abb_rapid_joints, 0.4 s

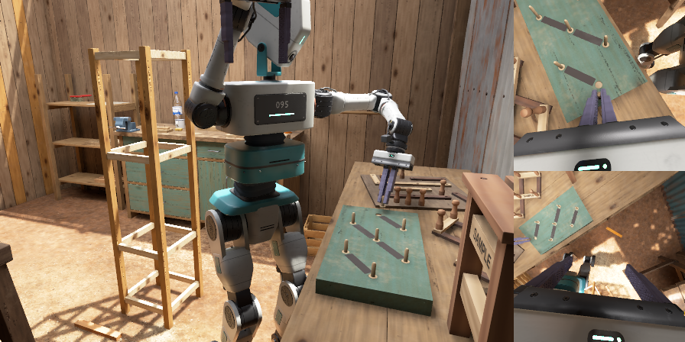R joints 164 -18 147 63 25 111 160, 405 -241 544, 0 0 -100, 0 -100 0, 128. L joints 82 91 -97 127 -84 57 -38, 348 288 87, 15 -39 -91, -94 -35 0, 8. Torso joints 369. Base. Camera 1126 -659 515, -83 48 -27, 50 87 -1
T_ROB_R: MoveAbsJ [164.4,-18.1,146.8,62.9,25.3,111.3,159.8], vmax, fine, tool0;
T_ROB_R: g_MoveTo 128.0;
T_ROB_L: MoveAbsJ [81.5,90.7,-97.1,127.1,-84.1,57.1,-38.1], vmax, fine, tool0;
T_ROB_L: g_MoveTo 8.5;
Set_torso [369.5];
Set_base [0.0,0.0,0.0];

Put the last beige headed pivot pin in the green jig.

T_ROB_R: MoveAbsJ [164.5,-18.1,146.8,62.9,25.3,111.3,159.8], vmax, fine, tool0;
T_ROB_L: MoveAbsJ [82.0,79.9,-95.9,128.3,-93.3,63.4,-22.5], vmax, fine, tool0;
T_ROB_L: g_MoveTo 0.0;
Set_base [-0.2,0.0,0.0];
